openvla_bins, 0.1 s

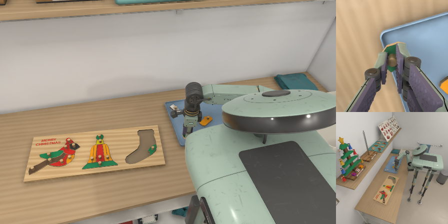R 90 99 1166, -5 69 72, 1 -72 69, 11. Base. Camera 976, 6 -70 -72

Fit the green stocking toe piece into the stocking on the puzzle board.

109 134 121 128 135 136 16 128 128 128
